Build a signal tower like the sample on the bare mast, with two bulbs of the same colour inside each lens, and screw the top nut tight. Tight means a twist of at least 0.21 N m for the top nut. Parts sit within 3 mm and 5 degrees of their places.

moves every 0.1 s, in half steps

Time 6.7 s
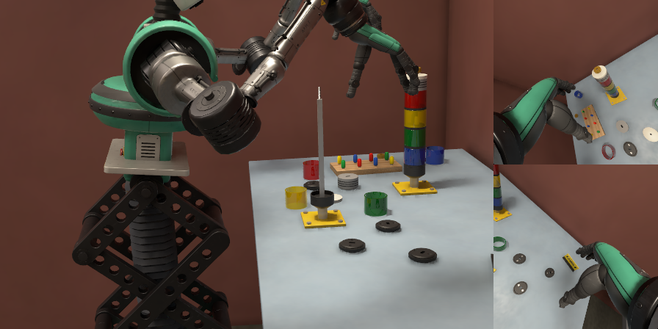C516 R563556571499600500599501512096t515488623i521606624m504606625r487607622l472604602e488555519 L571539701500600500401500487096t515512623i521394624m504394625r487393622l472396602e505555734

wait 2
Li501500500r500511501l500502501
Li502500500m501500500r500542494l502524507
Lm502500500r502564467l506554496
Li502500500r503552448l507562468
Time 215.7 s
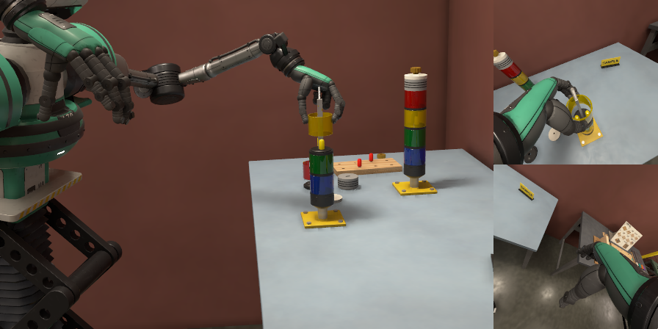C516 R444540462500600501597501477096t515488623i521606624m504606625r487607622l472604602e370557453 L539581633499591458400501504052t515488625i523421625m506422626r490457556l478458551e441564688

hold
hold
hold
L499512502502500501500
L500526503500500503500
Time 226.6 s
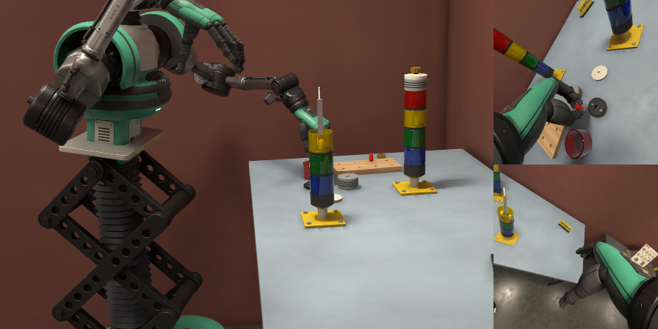C516 R479540566500600501597501477096t515488623i521606624m504606625r487607622l472604602e405557557 L539623703501600500424500565005t515463624i524443626m507443625r490458556l478459551e471578788

L463540473500510500500
L484540487
L495530496
L500514500499500502500
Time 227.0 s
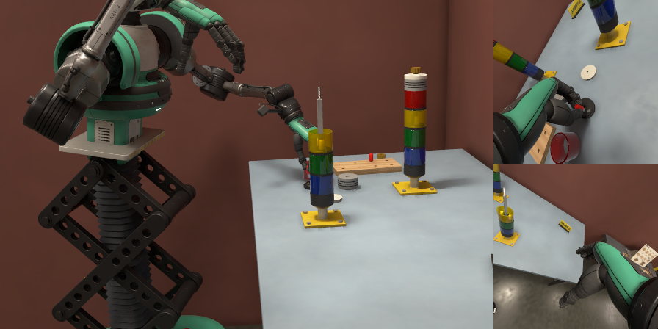C516 R480540566500600501597501477096t515488623i521606624m504606625r487607622l472604602e405557557 L536630700501600500426500567005t515463624i524443626m507443625r490457556l478459551e470580787

hold
hold
L500500500
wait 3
L496504499497500497500
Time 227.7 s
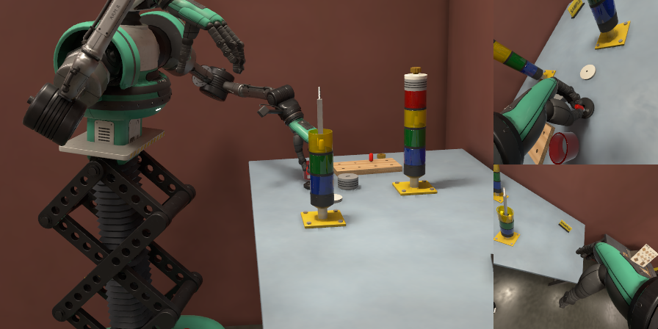C516 R480540566500600501597501477096t515488623i521606624m504606625r487607622l472604602e405557557 L536630700500600500426500567005t515463624i524443626m507443625r490457556l478459551e470581787

L493510499497500495500
L493514499495500493500
L496512499494500495500
L497508500
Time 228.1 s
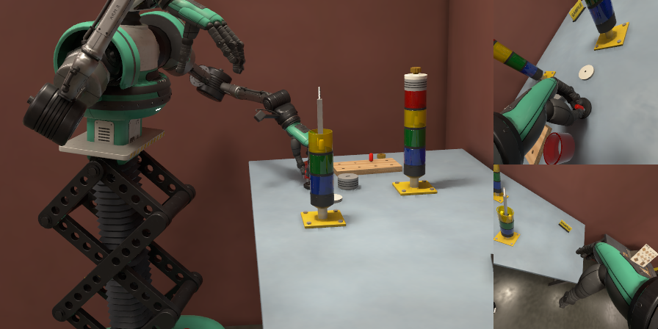C516 R479540566500600501597501477096t515488623i521606624m504606625r487607622l472604602e405557557 L535633700504600496426506567005t515463624i524443626m507443625r490457556l478459551e468581788

L502504501
L502504501
L502504501
L500504500
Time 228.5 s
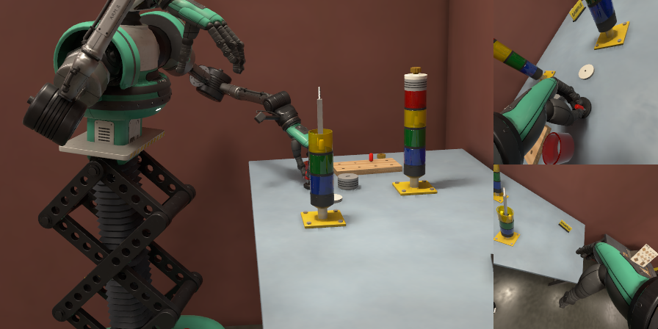C516 R480540566500600501597501477096t515488623i521606624m504606625r487607622l472604602e405557557 L535634700504600496426506567005t515463624i524443626m507443625r490457556l478459551e467581789

L500504500
L500504500
L502504501
hold
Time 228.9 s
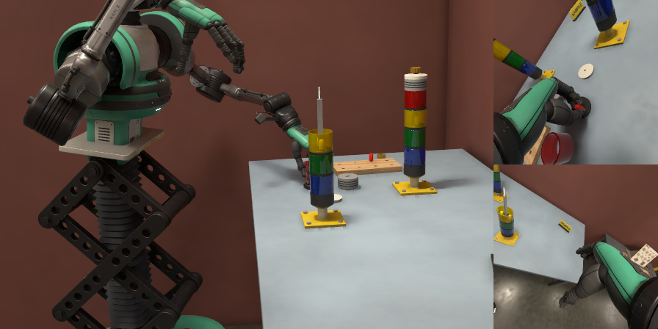C516 R480540566500600501597501477096t515488623i521606624m504606625r487607622l472604602e405557557 L536635700504600496426506567005t515463624i524443626m507443625r490457556l478459551e467581788

hold
hold
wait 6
L499504502
L499508502
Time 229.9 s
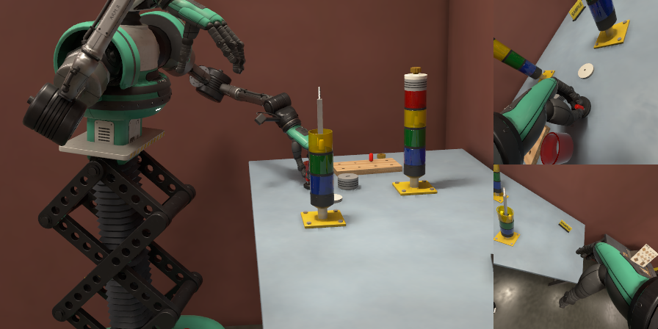C516 R480540566500600501597501477096t515488623i521606624m504606625r487607622l472604602e405557557 L535635700504600496426506567005t515463624i524443626m507443625r490457556l478459551e467582788

L500508500
L500506500
hold
L500502500
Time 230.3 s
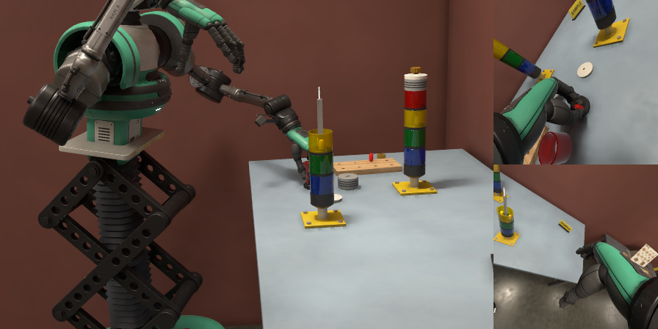C516 R479540566500600501597501477096t515488623i521606624m504606625r487607622l472604602e405557557 L535636700504600496426506567005t515463624i524443626m507443625r490457556l478459551e467582788

hold
Lt502492498i499505498
hold
Lt501496499i499503499m500502499
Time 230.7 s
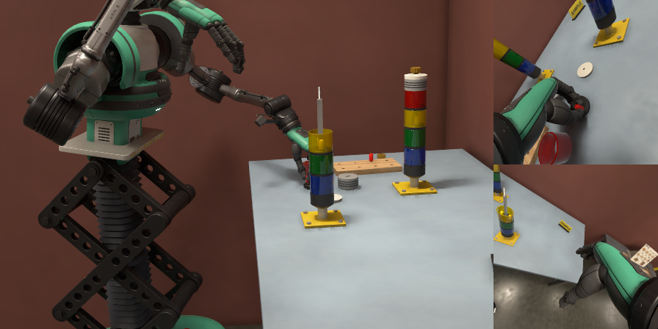C516 R479540566500600501597501477096t515488623i521606624m504606625r487607622l472604602e405557557 L536636700504600496426506567005t516463624i524443625m507443625r490457556l478459551e467582788

L500500500500498500500t499500500i500500501m500499500
Lt500501500i500499500
L500502500500500500500t500502500i500498500m500498500
Lt500502500i500498500m500498500
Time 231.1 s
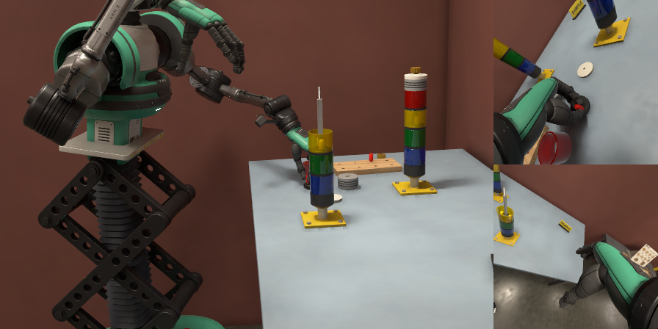C516 R479540566500600501597501477096t515488623i521606624m504606625r487607622l472604602e405557557 L536636700504600496426506567009t516465625i524441626m507441625r490457556l478459551e467582788

L500500500500500500500t500503500i500497500m500497500
Lt500508500i500492500m500492500r500501504l500500502
Lt500513499i500487499m500487500l500501503
L500492500500502500500t500514499i500486499m500487500r500502507l501503504
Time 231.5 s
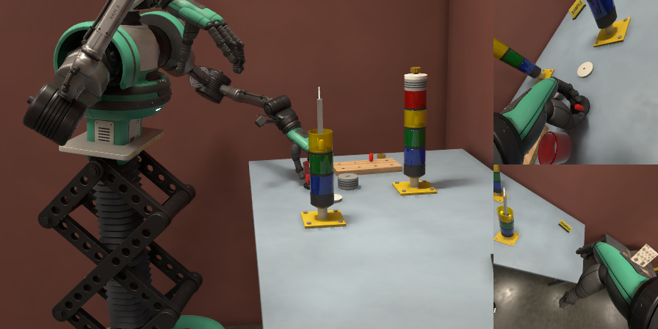C516 R479540566500600501597501477096t515488623i521606624m504606625r487607622l472604602e405557557 L536636700504600496426506567028t515474624i524431625m507431625r490458559l478459553e467582788

L500478500t500510500i500491500r500500504l501502505
L508456506r500499503l500500503
L521432519r500500502l500500503
L542432537502500501500r500500502
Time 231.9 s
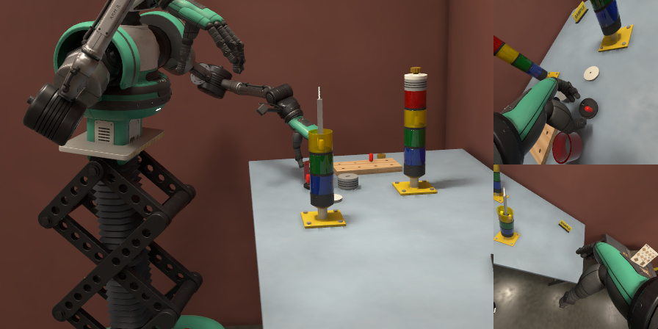C516 R479540566500600501597501477096t515488623i521606624m504606625r487607622l472604602e405557557 L538626703504600496426506567042t515482625i524425626m507425625r490458564l478461558e468579790

L566460556l501501502
L583488569503500503500r500501501
L589496575r500501501
L589496575502500501500
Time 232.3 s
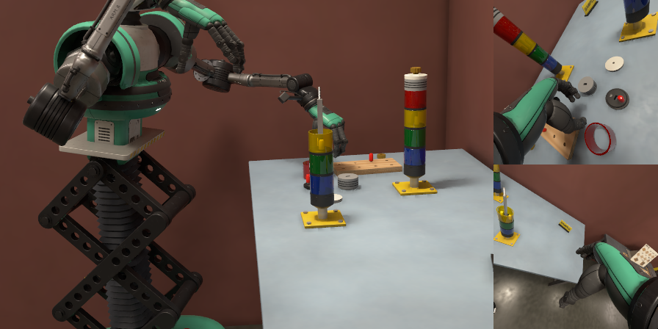C516 R480540566500600501597501477096t515488623i521606624m504606625r487607622l472604602e405557557 L555623716502600497426503567042t515482625i524425626m507425625r490459565l479461559e472575790

L587498573502500501500r500501501
L587498573
L587498573503498500500
L587498573504498501500
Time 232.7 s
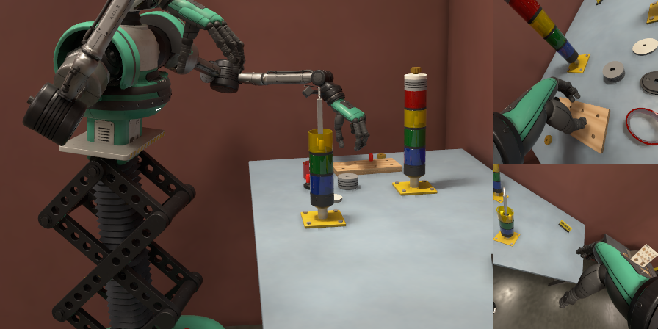C516 R479540566500600501597501477096t515488623i521606624m504606625r487607622l472604602e405557557 L572623731501600498426502567042t515482625i524425626m507425625r490460566l479461559e478575785

L586498575
L575504566
L561518552503500500500
L539528534
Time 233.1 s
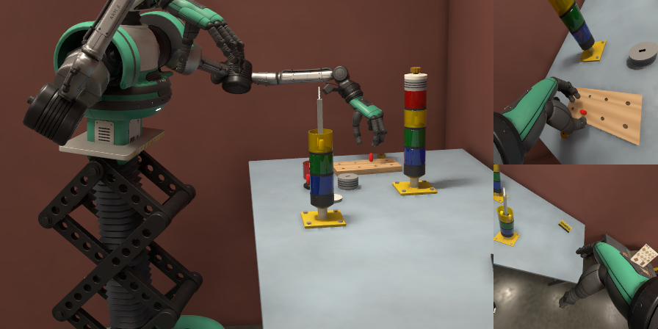C516 R480540566500600501597501477096t515488623i521606624m504606625r487607622l472604602e405557557 L587625743500600499426500567042t515482625i524425626m507425625r490460566l479461559e487574775

L520528516
L506520505
hold
hold
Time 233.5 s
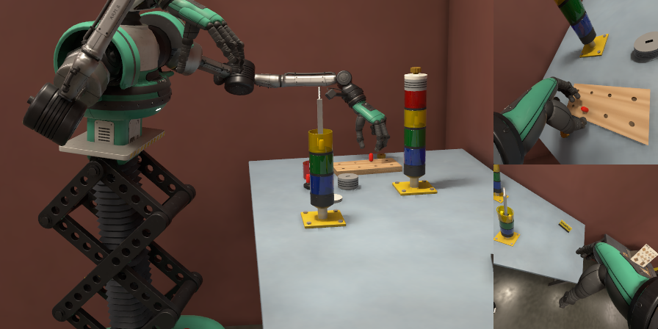C516 R480540566500600501597501477096t515488623i521606624m504606625r487607622l472604602e405557557 L588628745500600500426500567042t515482625i524425626m507425625r490460566l479461559e489574772

hold
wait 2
L500510500t500494500i500506500m500505500
L500520500
L500526497499500502500i500506500
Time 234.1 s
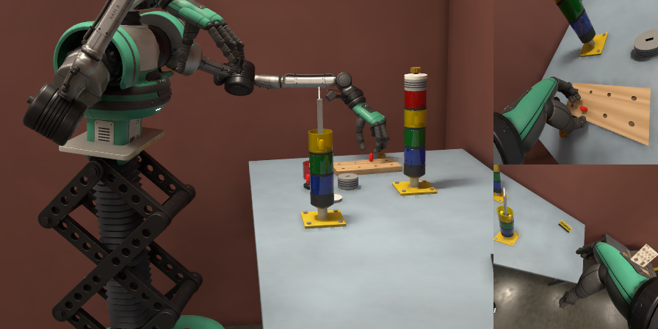C516 R479540566500600501597501477096t515488623i521606624m504606625r487607622l472604602e405557557 L588630745500600500426500567034t515478625i524429626m507429625r490460566l479461559e489575771

L500524500t500495500i500506500m500505500
L500520500t500496500i500506500m500505500
L500516500t499495500i500506500
Lt499495500i500506500m500505500
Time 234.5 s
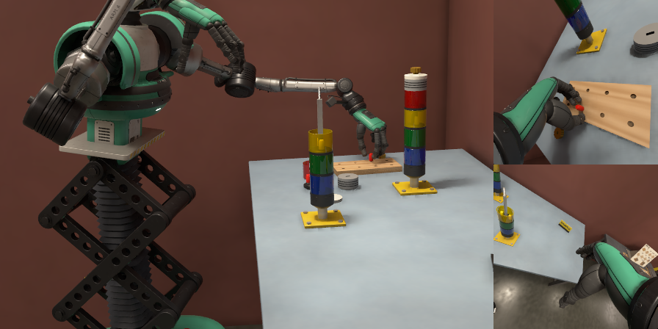C516 R480540566500600501597501477096t515488623i521606624m504606625r487607622l472604602e405557557 L588634744500600500426500567023t515473625i524436626m507434625r490460566l479461559e490576769

L500504500t500495500i500506500m500505500
Lt500495500i500506500m500505500
Lt500495500i500507500m500505500
Lt500495500i500507500m500505500
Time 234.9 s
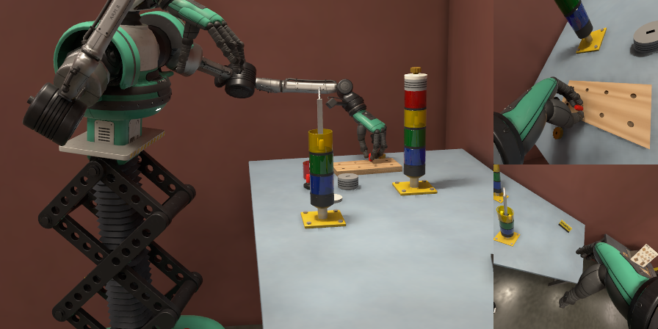C516 R480540566500600501597501477096t515488623i521606624m504606625r487607622l472604602e405557557 L588635744500600500426500567011t515467625i524443626m507440625r490460566l479461559e490576769

Lt500495500i500507499m500505500
Lt500499500m500505500
Lt500495498i499503499m499502499
Lt501490497i498503499m499503498r500500497l500499498
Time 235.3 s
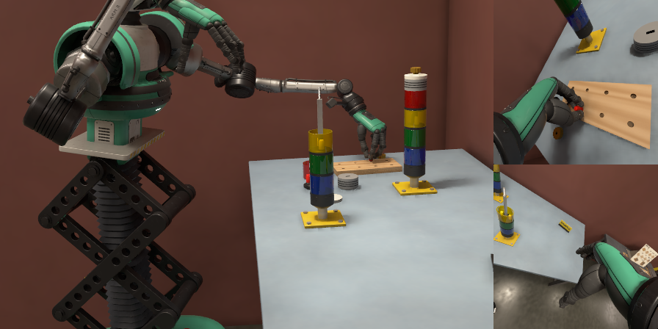C516 R479540566500600501597501477096t515488623i521606624m504606625r487607622l472604602e405557557 L588635744500600500426500567005t515466625i524448626m507443626r490460566l479461559e490576769

Lt501488497l501500497
Li499505498m500505498r500500497l501499497
L499492502t501491497r500500497l501499497
L499484502i499506498r500500497
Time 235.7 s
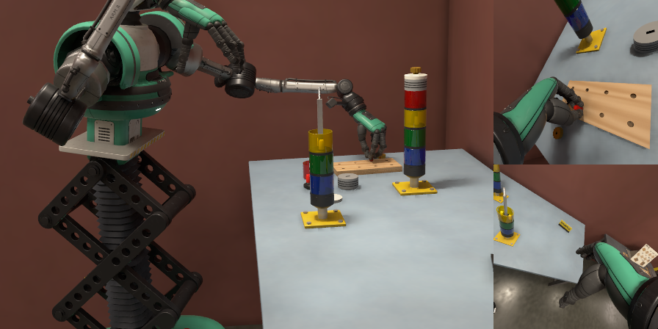C516 R480540566500600501597501477096t515488623i521606624m504606625r487607622l472604602e405557557 L588635744500600500426500567003t515463625i524448626m506442626r490460563l479460556e490576769

L492464494i499504499m500506497l500500498
L482438481500502500500r500500497l500500498e485484537
L465436461500504500500
L443460441500506500500t500491497r500499497l500499498
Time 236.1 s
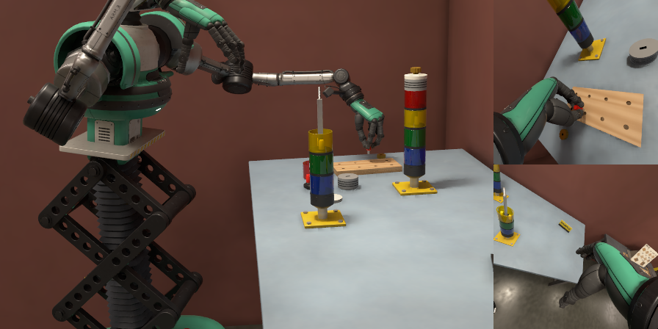C516 R480540566500600501597501477096t515488623i521606624m504606625r487607622l472604602e405557557 L585624741500600500427500568003t515464624i524449626m507442625r490460559l479460553e487573776

L425488424499508502500
L422498419499510502500
L422498419499510502500r500499499l500499499
L423498420500510500500
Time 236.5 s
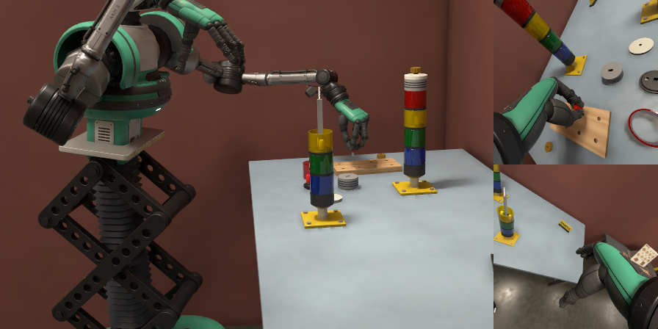C516 R480540566500600501597501477096t515488623i521606624m504606625r487607622l472604602e405557557 L570623725500600500431500572003t515464624i524449626m507442625r490459557l478459552e480575783

L423498420500510500500
L423498420499510502500r500499499
L422500421499508502500
L424500423499508502500
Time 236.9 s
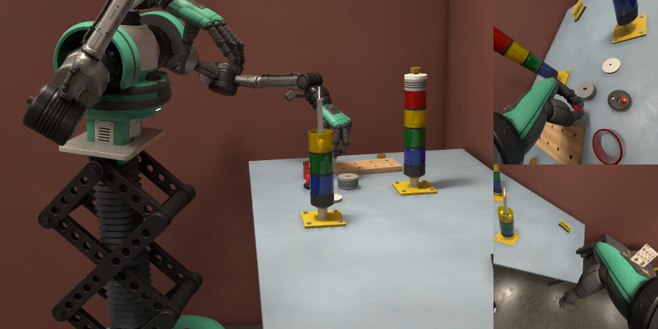C516 R479540566500600501597501477096t515488623i521606624m504606625r487607622l472604602e405557557 L554623709500600500435500576003t515464624i524449626m507442625r490458556l478458551e477577785

L435514434499508502500e498510496
L457532455
L476542476500504500500
L490536490
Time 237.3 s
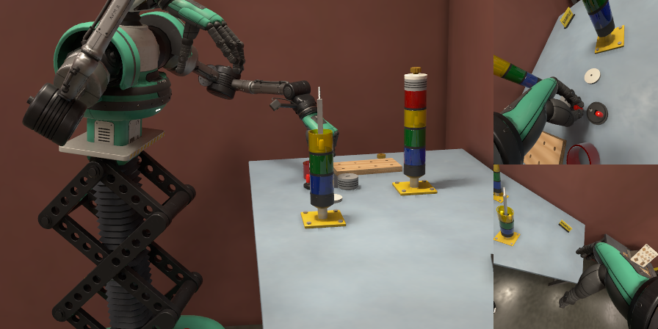C516 R479540566500600501597501477096t515488623i521606624m504606625r487607622l472604602e405557557 L544628699500600500439500579003t515464624i524449626m507442625r490458556l478458551e476580784

L498522499
hold
hold
hold
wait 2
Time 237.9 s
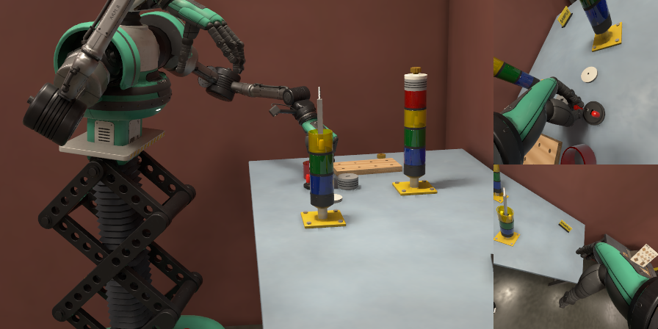C516 R480540566500600501597501477096t515488623i521606624m504606625r487607622l472604602e405557557 L544631699500600500439500579003t515464624i524449626m507442625r490458556l478458551e475581783

L496504499500500497500
L491508495501500496500
L488510496499500494500
L491508495499500494500
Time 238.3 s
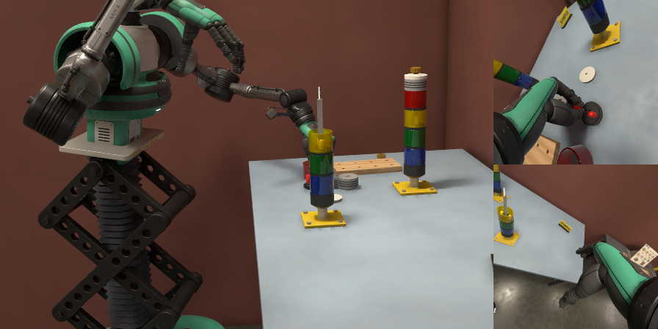C516 R480540566500600501597501477096t515488623i521606624m504606625r487607622l472604602e405557557 L542632698503600500439502579003t515464624i524449626m507442625r490458556l478458551e474581784

hold
L500504500
L503504500
hold
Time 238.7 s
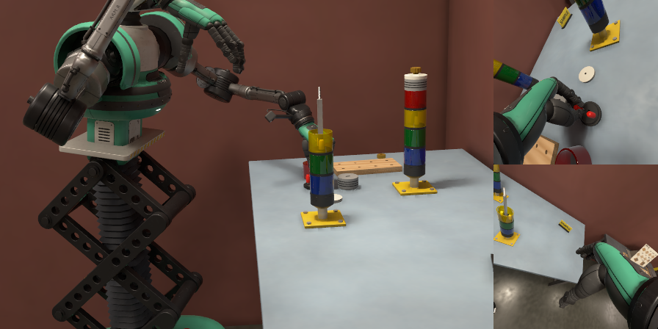C516 R480540566500600501597501477096t515488623i521606624m504606625r487607622l472604602e405557557 L543633698504600500439503579003t515464624i524449626m507442625r490458556l478458551e474582784

L500502500
L502504501
L502506501
L500504500t500492498m499507497r499499499
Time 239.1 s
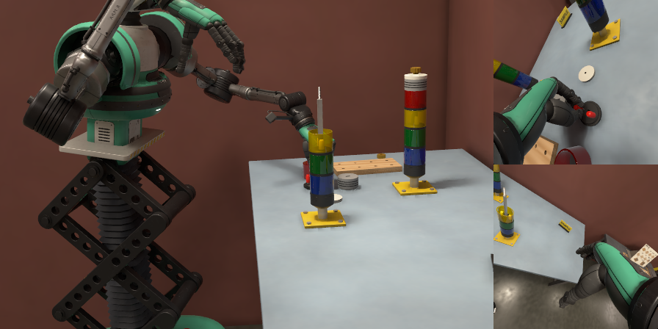C516 R479540566500600501597501477096t515488623i521606624m504606625r487607622l472604602e405557557 L543634698504600500439503579003t515464624i524449626m507442625r490458556l478458551e474582783

L498502499
hold
L500500500
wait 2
L500506500
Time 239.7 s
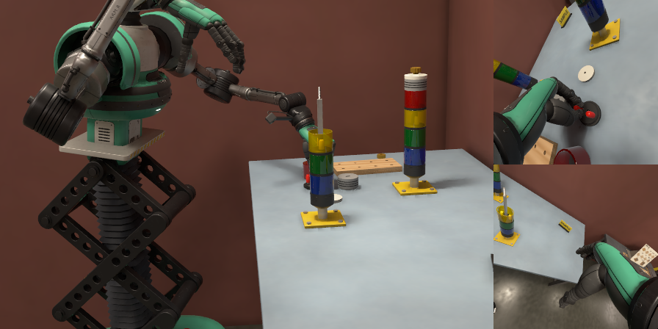C516 R480540566500600501597501477096t515488623i521606624m504606625r487607622l472604602e405557557 L543635698504600500439503579003t515464625i524449626m506443625r489457556l478458551e474582783

L500510500
hold
L500502500
hold
hold
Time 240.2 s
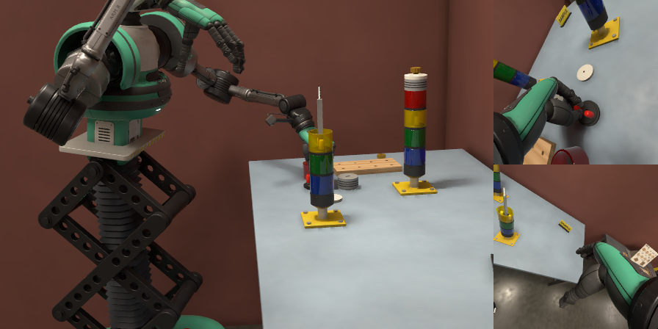C516 R480540566500600501597501477096t515488623i521606624m504606625r487607622l472604602e405557557 L543636698504600500439503579003t515464625i524449626m506443625r489457556l478458551e473582783

hold
L500500500500498500500t500496499i499501500m500503499
Lt500501500i500501500m500501500
Li500499500m500499500
Lt500502500i501496501m500498500
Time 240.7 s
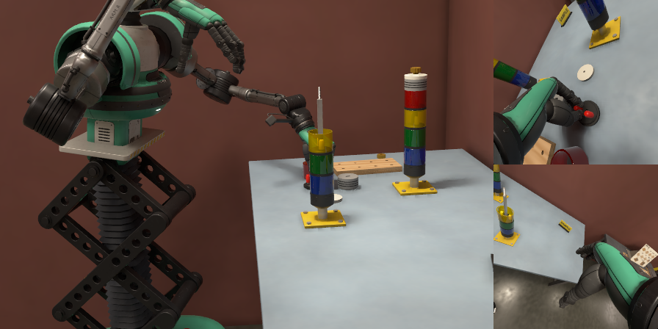C516 R479540566500600501597501477096t515488623i521606624m504606625r487607622l472604602e405557557 L543636698504600500438503579005t515466625i524449626m506442626r489457556l478458551e473583783

Lt500502500i500496500m500497500
Lt500502500i501494501m500497500
Lt500507499i500486499m500492499r500501504l501502502
L500496500t500506500i500484500m500493500l501503503
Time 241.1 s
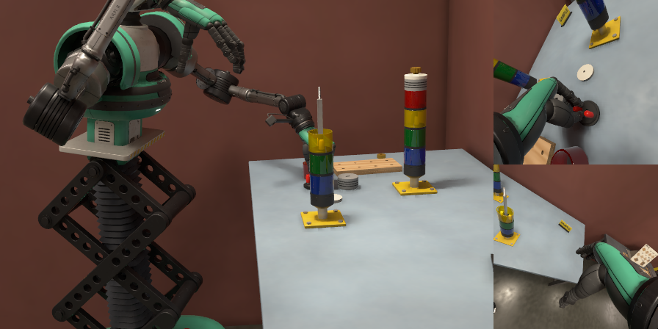C516 R480540566500600501597501477096t515488623i521606624m504606625r487607622l472604602e405557557 L543636698504600500438503579012t515469625i524446627m506438625r490457556l478459551e473583783

L500486500500502500500t500504500m500496500r500502507l500502505
L500474500i500494499l500501504
L500456500r500499503
L500444500r500500502l501500502
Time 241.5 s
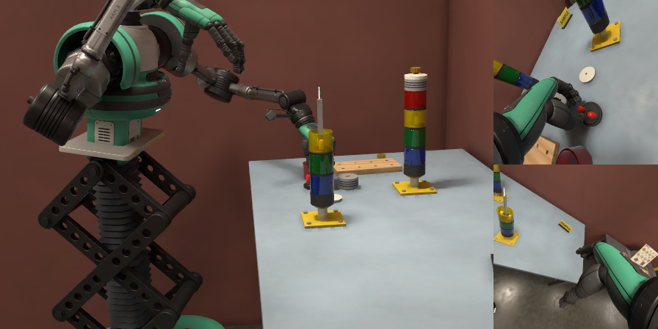C516 R480540566500600501597501477096t515488623i521606624m504606625r487607622l472604602e405557557 L543631698504600500439503579024t515473625i524434625m506434625r490459563l478461557e474581784

L500448500r500500502l501500502
L500464500r500501503
L499484502r500500502l500500502
L500494500r500501501
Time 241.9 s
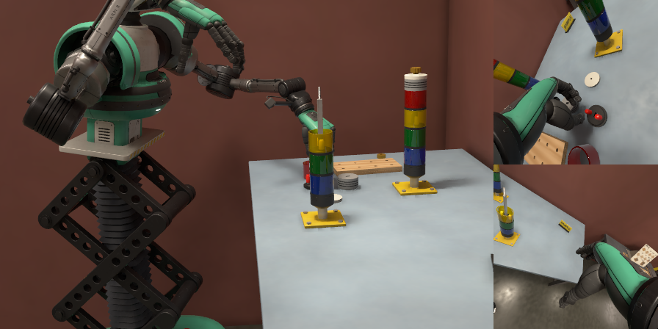C516 R479540566500600501597501477096t515488623i521606624m504606625r487607622l472604602e405557557 L543624698504600500439503579024t515473625i524434625m506434625r490459566l479461559e475579785

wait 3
Lt500501500i500498501
Lt500509502i499488503m499508494
Lt500523501i497475502m499521476
Lt500533499i494469499m500522460
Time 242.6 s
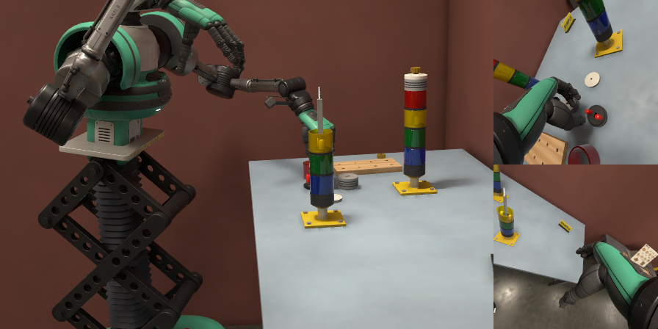C516 R480540566500600501597501477096t515488623i521606624m504606625r487607622l472604602e405557557 L543624698504600500439502579034t515481626i523422628m505444617r490460566l478461560e475579785

Lt501531497i495473496m501513459
Li494484496m501503477
Lt500509498m501501490
Lm500500495
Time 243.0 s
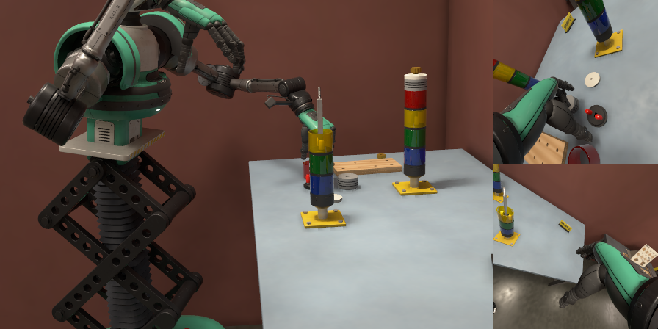C516 R480540566500600501597501477096t515488623i521606624m504606625r487607622l472604602e405557557 L543624698504600500439503579071t515512623i516395624m506457579r490460566l478461560e475579785

hold
L499500502500496500500t500495502i500511502
L499500502499490502500t500489502
L499498502496482505500t500494501i500504501
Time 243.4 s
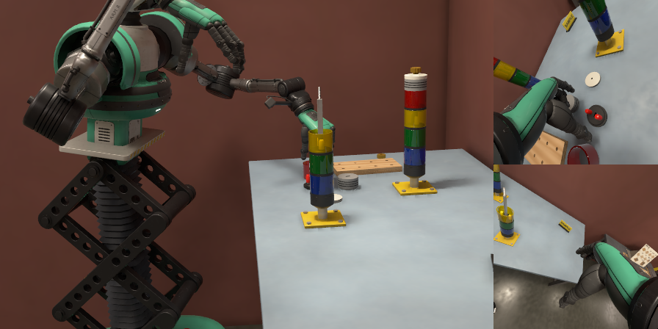C516 R480540566500600501597501477096t515488623i521606624m504606625r487607622l472604602e405557557 L543624698504600500437503577064t515509624i515403626m506457574r490460566l478461560e475579785

L499498502494472508500t500490502i500505502m500500497r500499498l501499498
L497498503492466509500t500499500i500502500m500499500r501500500l501500500
L496500505491464508500r500500501
L496500505491462508500i500499499m500500502r500500501l500500501
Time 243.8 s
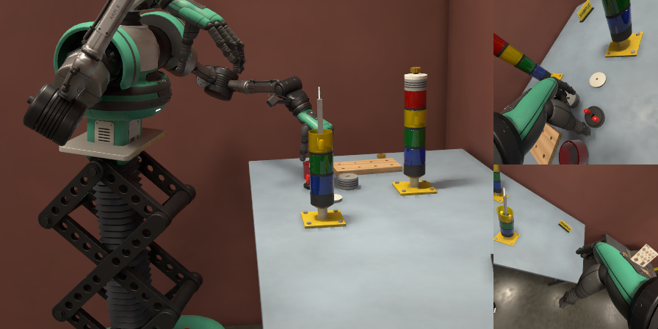C516 R480540566500600501597501477096t515488623i521606624m504606625r487607622l472604602e405557557 L542623698499600495421502562055t515502626i515407626m506456574r490460566l479461559e473580785

L498500506489462507500t500500499i500499499
L496498505489462507500t500501500i500499500
L496500505489462507500t500496501i500505501m500500499r500500499l500500499
L496500505488462506500t500499500i499500500r500501500l501500500
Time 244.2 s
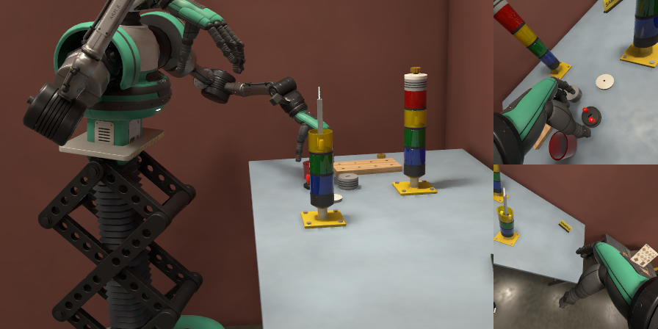C516 R480540566500600501597501477096t515488623i521606624m504606625r487607622l472604602e405557557 L541623699496599486408502538057t515503625i515406626m506456575r490460566l479461559e471583785

L496500505488464506500i500502500r500501500
L495500506487464503500t500496500i500504500m500500498r500500498l500500499
L493502505487462503500t500493501i501508501m500500497r500500497l500500497e487510500
L495502503487462503500m500500497r500500497
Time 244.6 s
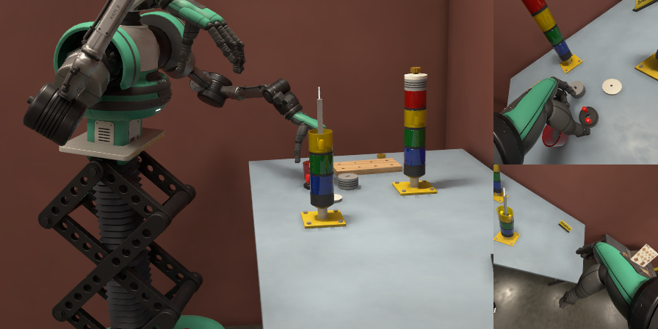C516 R480540566500600501597501477096t515488623i521606624m504606625r487607622l472604602e405557557 L540624700498597476401501512050t515498625i515411626m506456572r490460564l479461558e468585785

L495500503487462500500t500503499i500496499m500500502r500500502l500500502
L495502503487464500500t500505499i500492499r500500502l500500502
L493502505487464500500i499492499
L493502505488462498500r500500501l500500501
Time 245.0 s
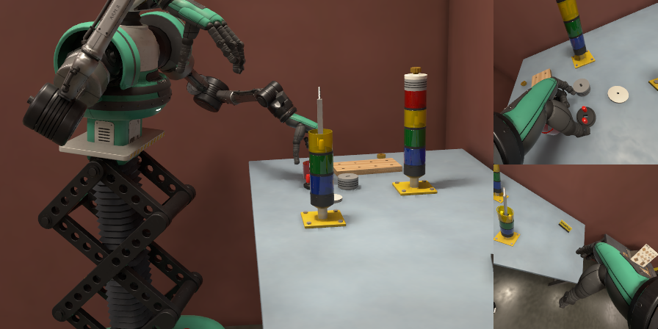C516 R480540566500600501597501477096t515488623i521606624m504606625r487607622l472604602e405557557 L540624700505594467401501486054t515500625i515407626m506456574r490460565l478461559e464589784

L492504504488462498500
L493504502488462496500
L495504503488462496500
L492504504488462496500
